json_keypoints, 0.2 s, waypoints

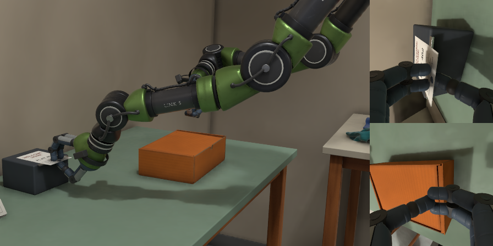R 632 -94 123, 5 47 -88, 6 -88 -47, 0, tips 0 -4 129, 12 4 130, -12 4 130. L 776 354 73, 93 -6 -37, -37 2 -93, 0, tips 0 8 129, 12 -9 130, -12 -9 130. Base. Camera -36 1316 455, 42 -88 -22, -90 -44 3
{"right": {"points": [625.5, -150.3, 228.2, 631.0, -84.8, 127.3, 632.2, -102.4, 117.9], "thumb": [0.0, -4.2, 128.6], "index": [11.5, 4.0, 130.3], "middle": [-11.5, 4.1, 130.4]}, "left": {"points": [664.6, 361.2, 118.0, 771.9, 354.6, 63.8, 779.4, 354.2, 82.3], "thumb": [0.0, 7.9, 129.1], "index": [11.5, -8.9, 130.5], "middle": [-11.5, -8.9, 130.2]}, "base": [0.0, 0.0, 0.000]}

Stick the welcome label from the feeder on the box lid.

{"right": {"points": [625.4, -150.3, 228.3, 630.8, -84.8, 127.4, 632.0, -102.4, 118.1], "thumb": [0.0, -3.6, 128.4], "index": [11.5, 3.3, 129.9], "middle": [-11.5, 3.4, 130.0]}, "left": {"points": [664.2, 361.2, 117.1, 771.4, 354.7, 62.6, 779.0, 354.2, 81.1], "thumb": [0.0, 3.3, 126.6], "index": [11.5, -5.0, 128.2], "middle": [-11.5, -4.9, 128.0]}, "base": [0.1, -0.1, 0.000]}
